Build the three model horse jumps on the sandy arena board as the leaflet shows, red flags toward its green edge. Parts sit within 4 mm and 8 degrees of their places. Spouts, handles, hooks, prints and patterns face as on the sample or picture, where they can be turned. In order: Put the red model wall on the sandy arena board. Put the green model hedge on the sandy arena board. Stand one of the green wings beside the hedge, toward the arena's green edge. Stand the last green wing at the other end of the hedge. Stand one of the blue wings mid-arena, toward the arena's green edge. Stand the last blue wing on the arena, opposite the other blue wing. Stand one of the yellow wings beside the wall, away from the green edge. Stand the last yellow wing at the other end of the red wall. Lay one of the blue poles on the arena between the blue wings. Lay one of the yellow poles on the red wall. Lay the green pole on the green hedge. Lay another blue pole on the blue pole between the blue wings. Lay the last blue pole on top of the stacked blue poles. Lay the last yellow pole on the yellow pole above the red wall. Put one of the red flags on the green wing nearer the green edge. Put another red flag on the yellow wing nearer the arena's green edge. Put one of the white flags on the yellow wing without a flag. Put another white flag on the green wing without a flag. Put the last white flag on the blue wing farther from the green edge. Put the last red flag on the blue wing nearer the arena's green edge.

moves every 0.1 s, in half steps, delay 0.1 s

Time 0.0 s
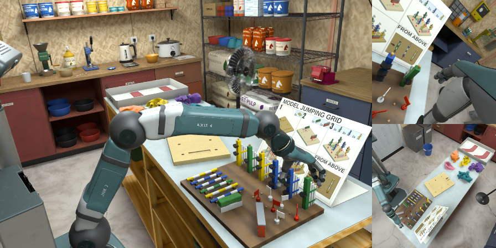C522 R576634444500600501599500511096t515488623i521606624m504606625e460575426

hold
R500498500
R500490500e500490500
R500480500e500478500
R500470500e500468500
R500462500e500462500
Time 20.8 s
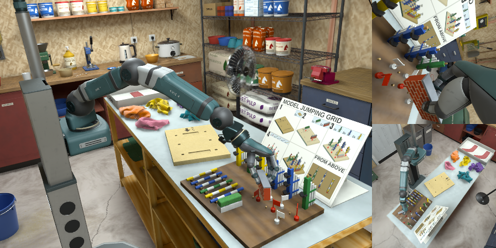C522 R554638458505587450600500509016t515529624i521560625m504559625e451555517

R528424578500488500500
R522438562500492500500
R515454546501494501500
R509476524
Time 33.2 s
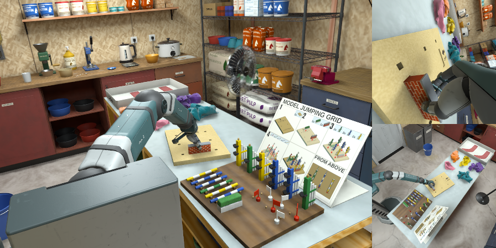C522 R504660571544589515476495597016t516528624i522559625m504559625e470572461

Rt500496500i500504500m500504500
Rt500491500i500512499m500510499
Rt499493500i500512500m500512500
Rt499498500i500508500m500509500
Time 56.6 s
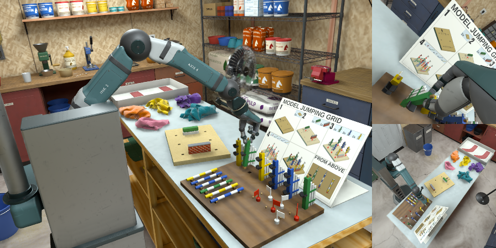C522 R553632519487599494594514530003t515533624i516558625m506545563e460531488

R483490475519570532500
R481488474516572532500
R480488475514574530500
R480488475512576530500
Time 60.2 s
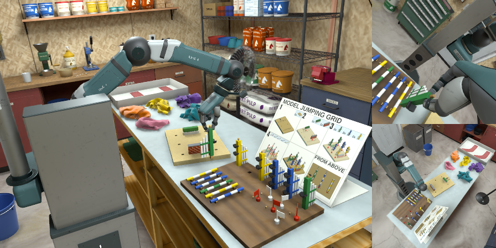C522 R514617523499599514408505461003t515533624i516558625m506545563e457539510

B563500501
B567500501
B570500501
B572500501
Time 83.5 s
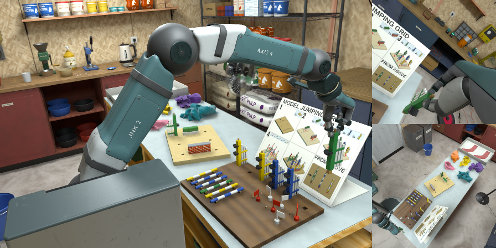C522 R599594447499600503594500533003t516533624i517557625m507545563e494524398

B542500500
B546500499
B550500499
B553500500
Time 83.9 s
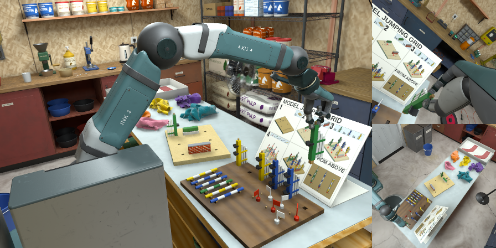C522 R591594463499600503594500533003t516533624i517557625m507545563e486524414

B557500500
B561500500
B564500499
Rt504516495 B566500500
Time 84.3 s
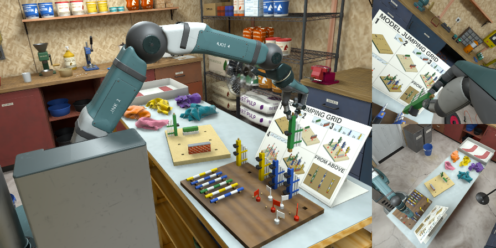C522 R582594482499600503594500533003t516533624i517557625m507545563e476524435

B569500500
B570500500
B572500499
B575500499
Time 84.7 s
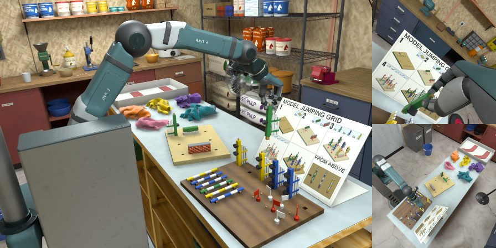C522 R569594511499600503594500533003t518533624i517557626m507545563e464524461

B576500499
B577500500
B577500500
B577500500
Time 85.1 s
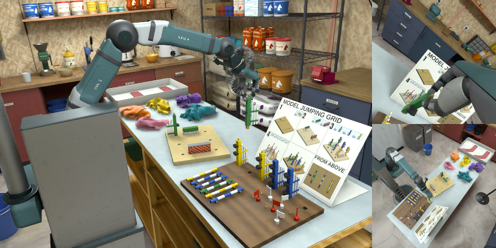C522 R555594541499600503594500533003t518533624i517557626m507545563e451524490

Rt501516495 B577500499
B577500499
B577500500
B576500500
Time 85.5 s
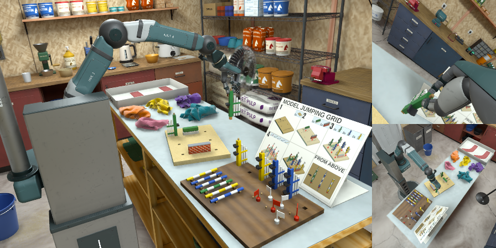C522 R541594570499600503594500533003t518533624i517557626m507545563e437524520

B574500500
B573500499
B571500500
B569500500
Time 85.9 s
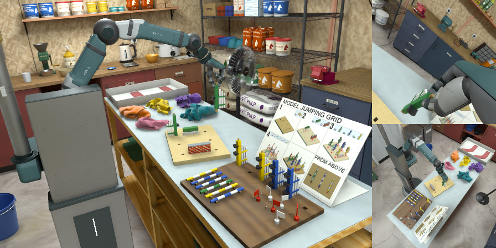C522 R528594598499600503594500533003t518533624i517557626m507545563e424524548

B566500500
B563500499
B561500499
Rt500516495 B557500500
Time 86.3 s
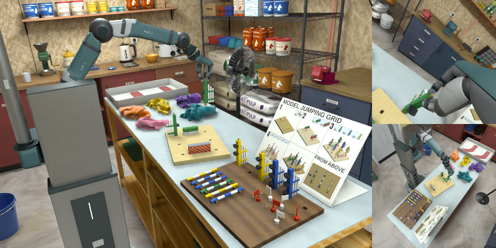C522 R518594620499600503594500533003t518533624i517557626m507545563e412524574

B554500500
B550500500
B546500500
B542500500
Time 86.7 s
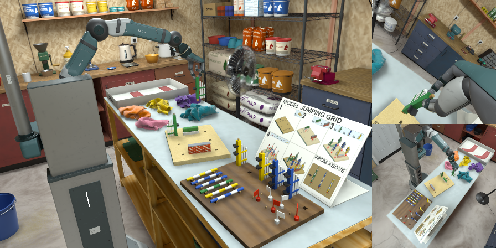C522 R508594641499600503595500533003t517533624i517557626m507545563e402524595

B538500499
B533500499
B529500500
B524500500
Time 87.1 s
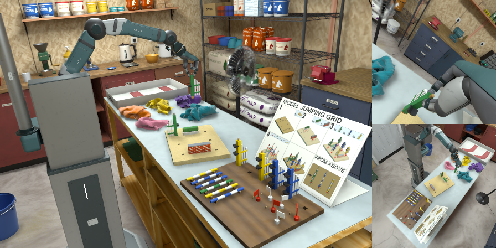C522 R501594657499600503595500533003t517533624i517557626m507545563e395524610

B520500500
B515500500
B510500500
hold
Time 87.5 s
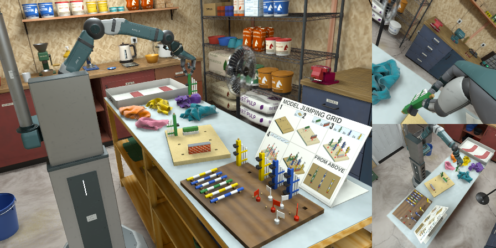C522 R497594664499600503595500533003t517533624i517557626m507545563e391524618

B501500493
B500500480
B500500467
R500500500 B500500467
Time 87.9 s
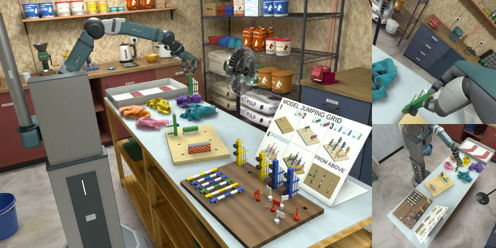C522 R500594659499600503596500529003t517533624i517557626m507545563e392524618

B500500480
R499500501
hold
hold
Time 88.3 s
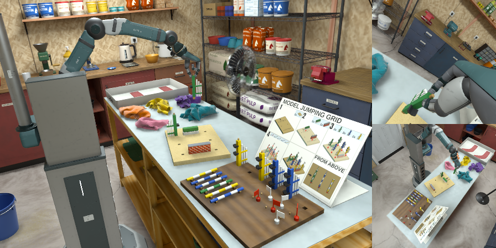C522 R503595652499600503597500524003t517533624i517557626m507545563e394524615

hold
R506520489
R512542478499502499500
R520566465499504499500
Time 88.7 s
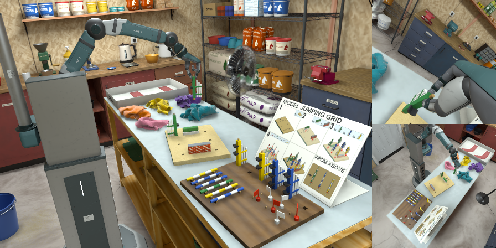C522 R504596651500600503597500524003t517533624i517557626m507545563e394524615

R524578456497504497500
R527590450496504498500
R528594447496504498500
R528590447497506497500
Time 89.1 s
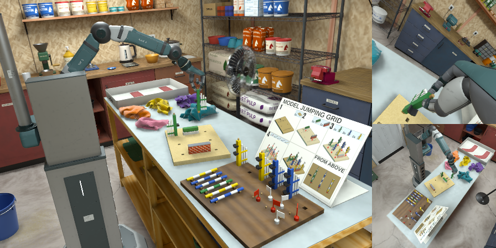C522 R508612643501600501598499522003t517533624i517557626m507545563e400529614

R525580453497504497500
R520564463497504497500
R515546472
R508524485
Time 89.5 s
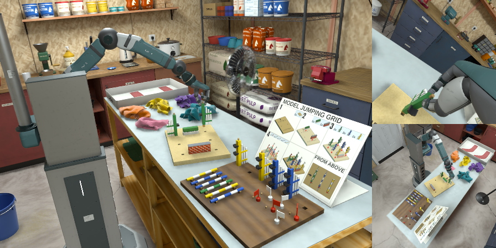C522 R514630633502600499598498518003t517533624i517557626m507545563e408536612

R502508493
hold
hold
hold
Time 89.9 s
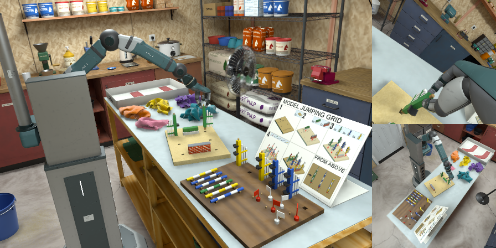C522 R515632632502600499598498518003t517533624i517557626m507545563e409537611

hold
hold
hold
R500498500
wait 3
R500506503
R500514503
R499518501
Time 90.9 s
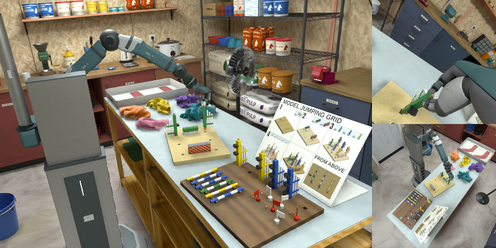C522 R515633632502600499598498518003t517533624i517557626m507545563e410537611

R500516500
R500516500
R500514500
R499510499
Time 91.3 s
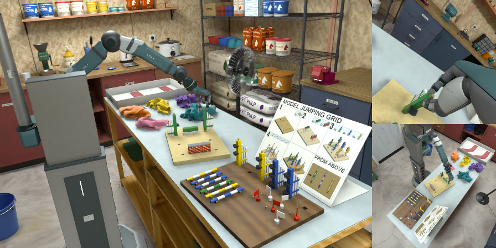C522 R515636632503600499598498518003t517533624i517557626m507545563e411539612

hold
hold
hold
R500506497501504501500t502524491i504476489
R500508494504508502500t503529487i505471485
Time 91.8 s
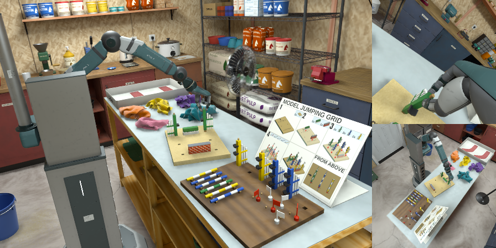C522 R515636632503600499598498518003t517533624i517557626m507545563e411539612

R500516494t503531486i506469484
R497524497
R499530499
R499532499
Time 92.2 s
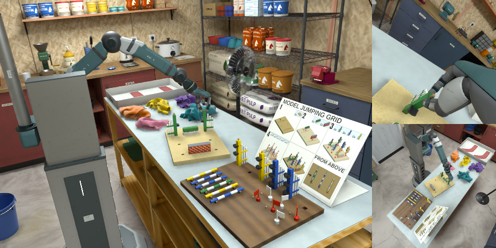C522 R515638631503600501599497515002t517534624i516557625m507545563e412540611

R499526499
hold
R500512500
R499504501t502523491i505476489
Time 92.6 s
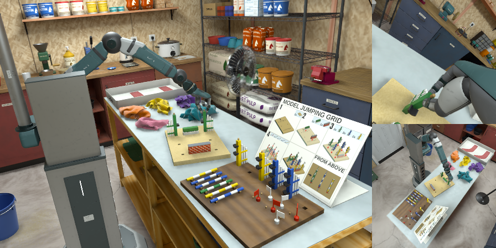C522 R515639631503600501599497515002t517534624i516557625m507545563e412541611

R500502500t500508498i501491497
Rt500499500i500501500
R499504499t500497500i500503500
Rt500496500i499505500
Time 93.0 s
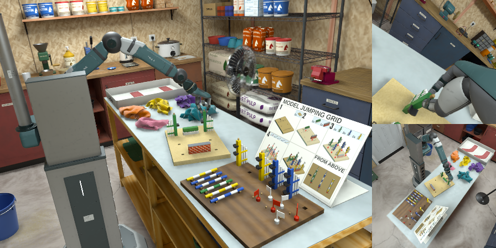C522 R515639631502600501599498515005t516532624i516559626m507545563e412540611

Rt499491500i499510500m500501503
Rt499493500m500499504
Rt499497500i500506500m500499508
Ri500501500m499500505
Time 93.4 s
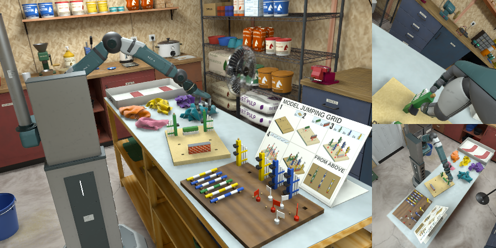C522 R515639631502600501599498515017t515524624i515568626m507544566e412540611

Rm499501504
Rm500500502
Rm500500502
Rm500500502
Rm500500502
Rm500500502
R500496500
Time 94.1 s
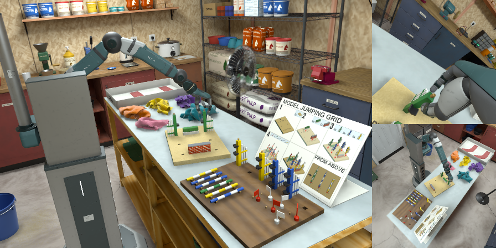C522 R515639631502600501599498515016t515525624i515569626m506544573e412540611

R500474500m500500501
R499450501t500498500i500502499
R490430504497496500500
R478428509493488498500i500502500
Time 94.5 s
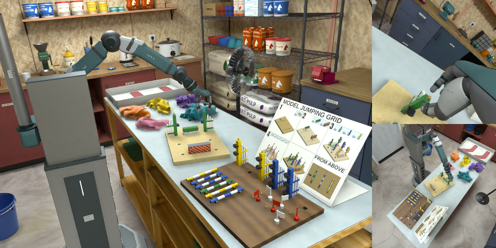C522 R515634631502600501599498515016t515525624i515569625m506544574e410538611

R457450518483474496500
R438482524476462498500
R444514522479466498500
R465530516487480498500
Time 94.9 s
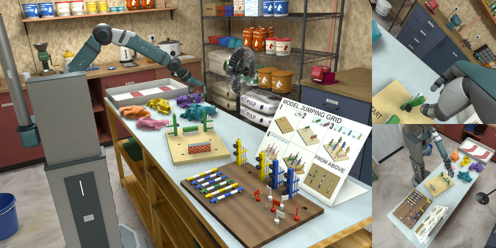C522 R506624634505599490595498532019t515523624i515571625m506544574e402530612

R486526508494490500500
hold
hold
hold
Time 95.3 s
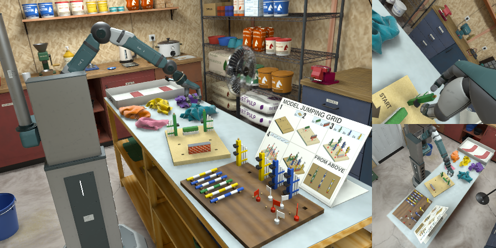C522 R502628635507599485591500541019t515523624i515571625m506544574e400529613

hold
B500500510
B500500525
R499500501 B500500537
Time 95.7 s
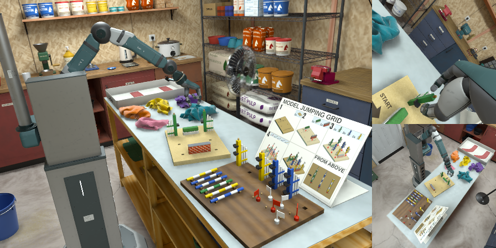C522 R502628637507599485591500542019t515523624i515571625m506544574e400529613

R499500501 B500500532
B500500517
B497500504
B491500499
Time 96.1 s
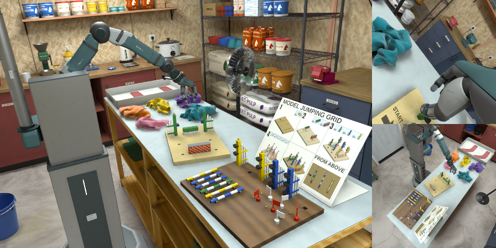C522 R497628649508599486587500549019t515523624i515571625m506544574e398529617

R501500499 B483500498
B477500499
B470500499
B464500500
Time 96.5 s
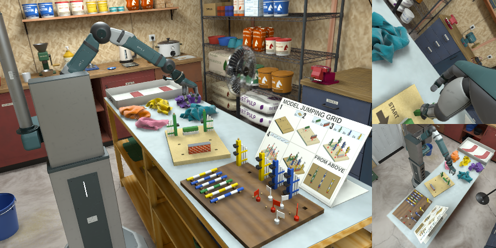C522 R500628643508599486587500549019t515523624i515571625m506544574e401529611

B458500499
B452500500
B447500500
B443500500
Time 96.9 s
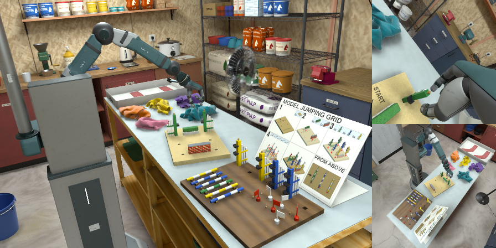C522 R507628628508599486587500549019t515523624i515571625m506544574e408529596

B439500499
B435500499
B431500499
B428500499
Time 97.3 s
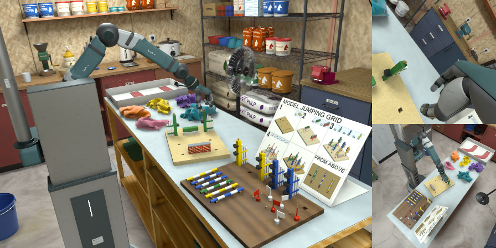C522 R518628605508599486587500549019t515523624i515571625m506544574e419529573

B426500499
B425500500
B425500500
B425500500
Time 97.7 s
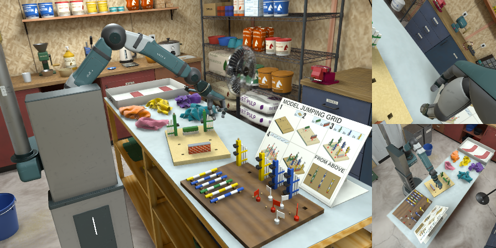C522 R531628576508599486587500549019t515523624i515571625m506544574e432529545

B426500499
B427500499
B428500499
B430500499
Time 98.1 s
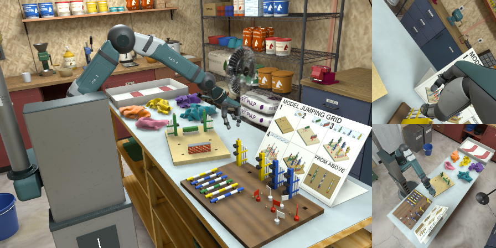C522 R544628547508599486587500549019t515523624i515571625m506544574e445529516

B434500499
B437500500
B441500500
B446500500
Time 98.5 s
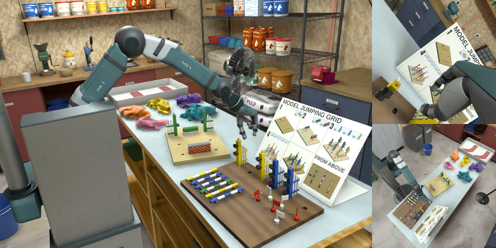C522 R556628521508599486588500548019t515523624i515571625m506544574e457529490

B452500499
B457500500
B462500500
B468500500
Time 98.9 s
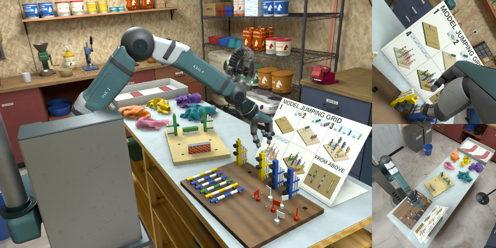C522 R565628502508599486588500548019t515523624i515571625m506544574e466529471

B475500499
B482500500
B489500500
hold
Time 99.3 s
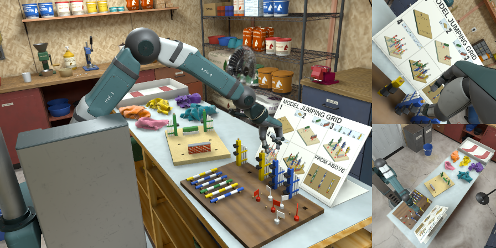C522 R570628491508599486588500548019t515523624i515571625m506544574e470529461

hold
hold
hold
hold
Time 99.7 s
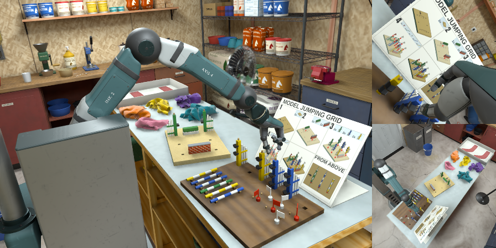C522 R570628491508599486588500548019t515523624i515571625m506544574e471529460

hold
hold
R506524500
R511548498497498500500
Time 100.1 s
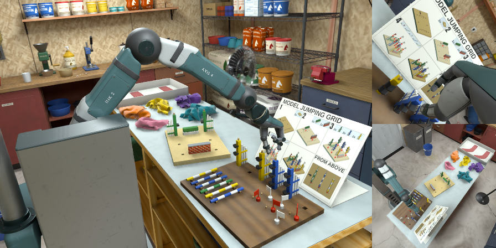C522 R570628491508599486588500548019t515523624i515571625m506544574e471529460

R510556499
R506546500
R500526500
hold
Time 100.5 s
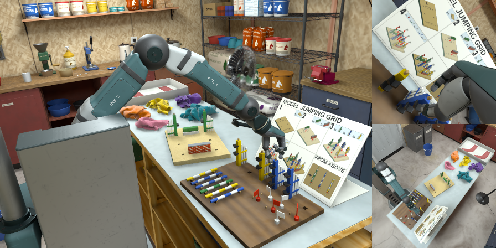C522 R572637491508598485587501549019t515523624i515571625m506544574e476534461

R499502499
Rt500505500i500495500
R500500500
Ri500494500
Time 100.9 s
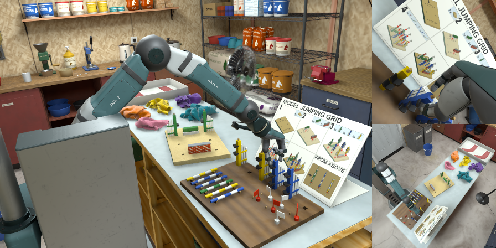C522 R572640490508598485587500549019t515523624i515571625m506544574e476534461

Rt500504500i500494500
Rt500503500i500494500
Rt500503500i501494500
Rt500503500i501494500
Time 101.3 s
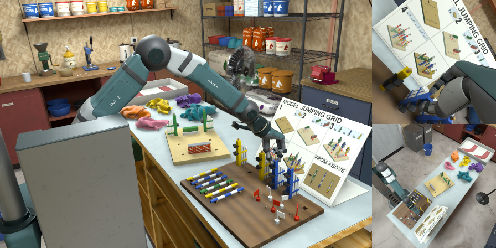C522 R572640490508598485587500549009t515530624i515563626m506544574e476534461

Rt500504500i501494500
Rt500499500i500498499
Rt500506498i501493497m500500499
Rt501512496i502488495m500500497
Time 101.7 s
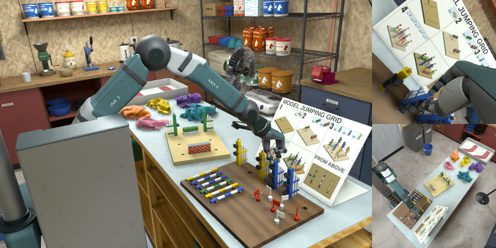C522 R572640490508598485587500549005t515531625i516558626m506544574e476534461

Rt502518494i503484494
Rm500500497
Rm500500497
Rm500500497
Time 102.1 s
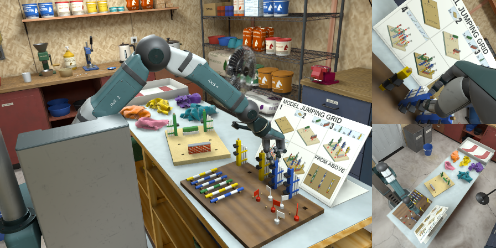C522 R572640490508598485587500549003t515532624i517557625m506544571e476534461

Rm500500497
hold
R500496500m500500497
R500478500
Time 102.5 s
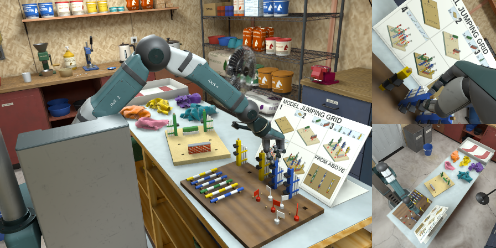C522 R572640490508598485587500549003t515532624i517557625m506544567e476534461

R499460499503504503500
R493460493508516509500m500500497
R489472488515528519500
R485480484520544528500
